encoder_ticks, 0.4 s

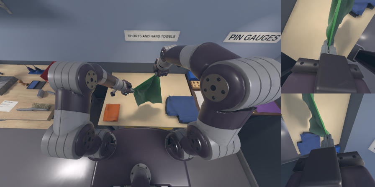R joints -12 -1 14 106 -3 37 -89, 465 -110 1252, 41 5 -91, 89 22 41, 2. L joints -5 -2 45 105 72 26 -134, 434 65 1103, 33 -44 -84, -93 -32 -19, 7. Torso joints 828. Base. Head 0 56. Camera 13 0 1692, 56 0 -83, 0 -100 0
1910,2031,2212,3254,2009,2466,1035,2,1993,2024,2565,3239,2868,2341,521,7,828,0,0,2048,2049,2686

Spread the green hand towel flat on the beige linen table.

1913,2016,2210,3258,2058,2443,919,0,1964,1961,2855,3088,3238,2451,277,4,828,0,0,2048,2049,2686
